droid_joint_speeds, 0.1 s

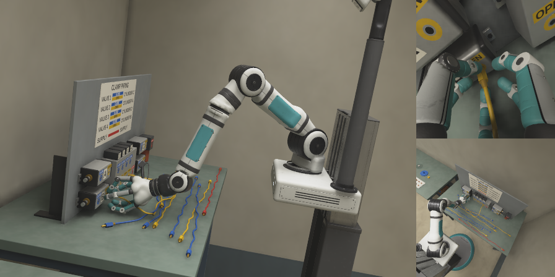R joints -30 50 108 40 -49 164, 708 236 44, 92 -3 -39, -39 -1 -92, 36, tips 0 -22 144, 27 -9 146, 16 22 146, -17 23 147, -27 -9 147. Torso joints 702. Base. Camera 285 1620 565, 9 -98 -19, -98 -12 15

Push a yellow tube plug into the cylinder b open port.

[-0.03, -0.07, 0.11, 0.01, -0.04, 0.03, 0.70, 0.000, -0.014, 0.002, 0.000, 0.000, 0.000, 0.000, 0.000, 0.000, 0.000, 0.000, 0.000, 0.000, 0.000, 0.000, 0.000, 0.000, 0.000, 0.00]
